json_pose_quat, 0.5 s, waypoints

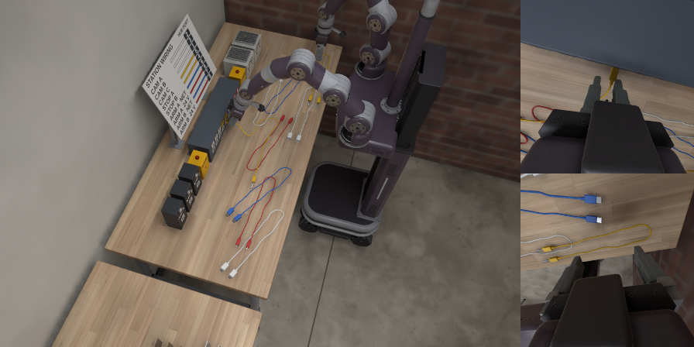R 299 -286 135, 0 0 -100, 0 -100 0, 94. L 582 193 84, 33 2 -94, 6 -100 0, 25. Base. Camera 129 1292 1551, 15 -50 -85, -96 -29 0
{"right": {"position": [0.299, -0.286, 0.135], "rotation": [0.001, -1.000, 0.000, 0.001], "gripper": 0.094}, "left": {"position": [0.582, 0.193, 0.084], "rotation": [0.004, -0.985, -0.031, -0.170], "gripper": 0.025}, "base": [0.000, 0.000, 0.000]}

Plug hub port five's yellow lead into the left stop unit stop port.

{"right": {"rotation": [0.000, -1.000, 0.000, 0.001]}, "left": {"position": [0.518, 0.276, 0.098], "rotation": [0.052, -0.939, -0.298, -0.162]}}
